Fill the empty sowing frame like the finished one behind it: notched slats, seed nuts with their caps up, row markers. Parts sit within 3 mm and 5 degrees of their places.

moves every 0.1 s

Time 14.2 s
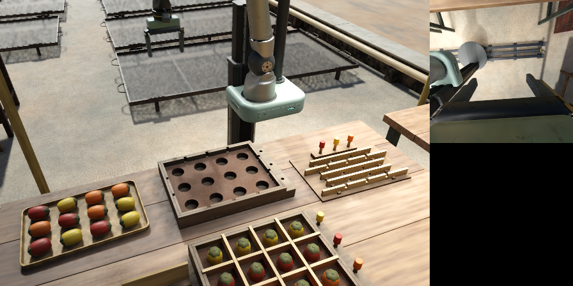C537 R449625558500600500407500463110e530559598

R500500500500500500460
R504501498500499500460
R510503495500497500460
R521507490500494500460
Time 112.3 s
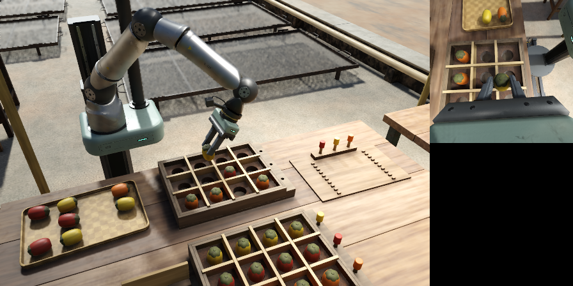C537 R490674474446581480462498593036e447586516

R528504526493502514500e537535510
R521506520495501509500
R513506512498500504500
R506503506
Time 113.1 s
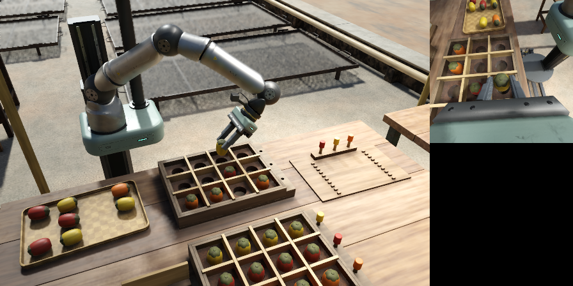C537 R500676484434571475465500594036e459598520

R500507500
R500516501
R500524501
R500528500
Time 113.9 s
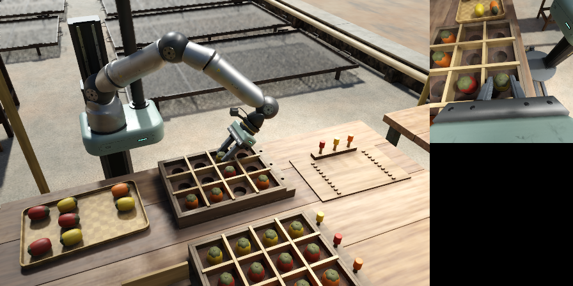C537 R500690484434571475465500594036e463604520

R500501500500499500507
hold
hold
hold
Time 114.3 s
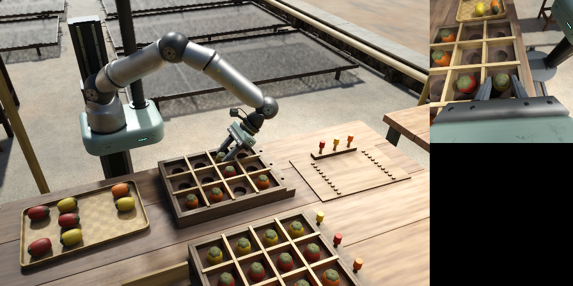C537 R500691484434571475464500593043e463604520

hold
hold
R500493500
R498484499
R489475496
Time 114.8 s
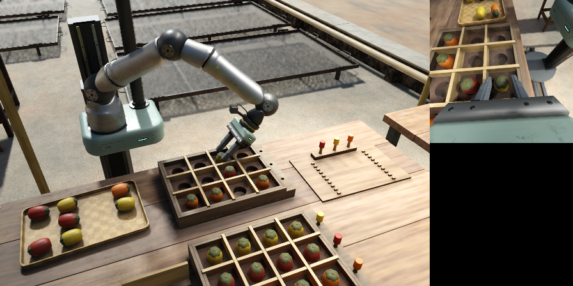C537 R499686484434571475464500593043e462603520

R478472492
R465480486500499500500e474469495
R454492482500498501503e471470493
R448500480500497500500
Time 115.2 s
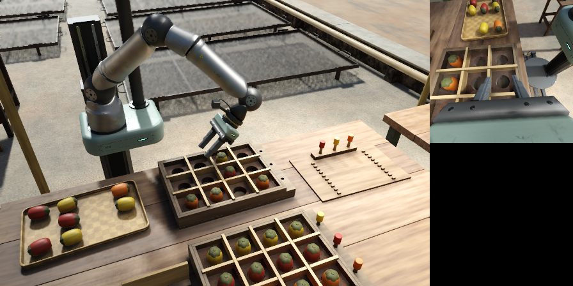C537 R485679478434571473462500593046e451590518

R448502480500497500500
R449502480500498500500
R449503480500498500500
R448503481500497500500
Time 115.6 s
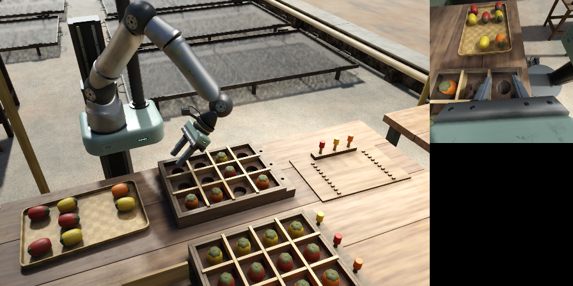C537 R463680469436571471459500591046e439580517

R449503480
R449503480500498500500
R449504480500497500500
R451506482
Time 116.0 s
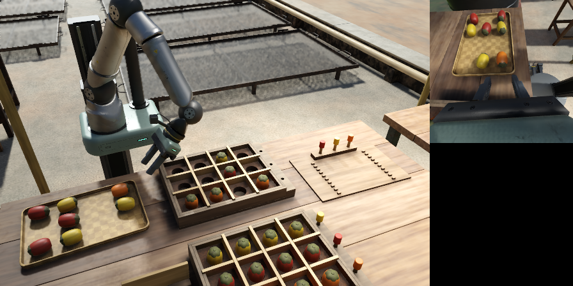C537 R437682458437571468455500589046e429574516

R456508483500498500500
R469509488
R482509493
R493506497
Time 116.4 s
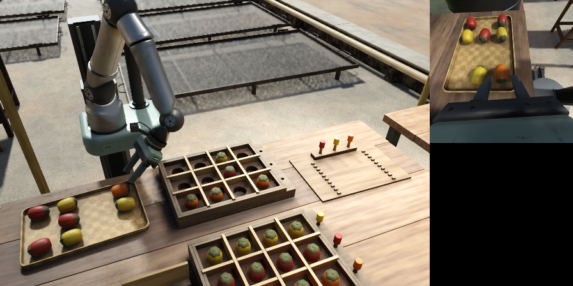C537 R425686454438571467453500588046e425572514

hold
hold
hold
R498506498e500503494
R495513497
